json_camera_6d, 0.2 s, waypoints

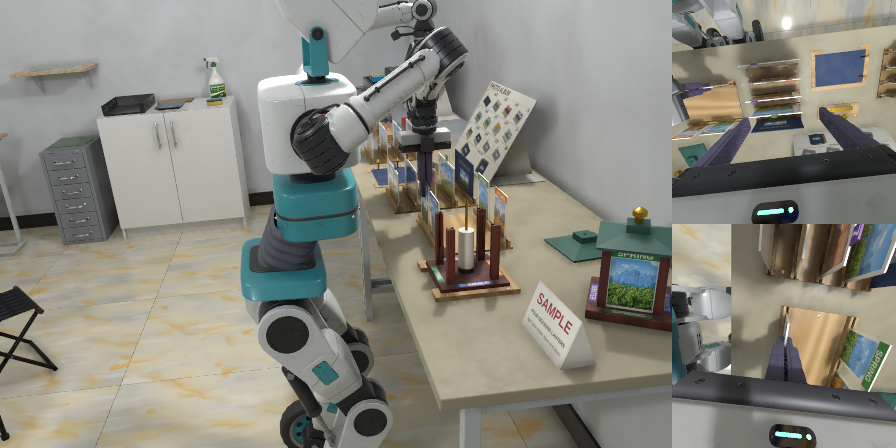R 240 -87 1595, 7 92 37, 99 -10 5, 2. L 268 -365 1762, 7 92 37, -13 -36 92, 128. Base. Camera 634, -7 -92 -37
{"right": {"position": [0.240, -0.087, 1.595], "rotation": [-0.087, -0.368, 0.926, 0.994, -0.098, 0.055], "gripper": 0.002}, "left": {"position": [0.268, -0.365, 1.762], "rotation": [-0.989, 0.116, -0.089, -0.126, -0.364, 0.923], "gripper": 0.128}, "base": [0.000, 0.000, 0.000]}

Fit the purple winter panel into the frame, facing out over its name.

{"right": {"position": [0.239, -0.104, 1.588], "rotation": [-0.079, -0.369, 0.926, 0.994, -0.095, 0.047], "gripper": 0.000}, "left": {"position": [0.268, -0.365, 1.762], "rotation": [-0.989, 0.116, -0.089, -0.126, -0.364, 0.923], "gripper": 0.128}, "base": [0.000, 0.000, 0.000]}
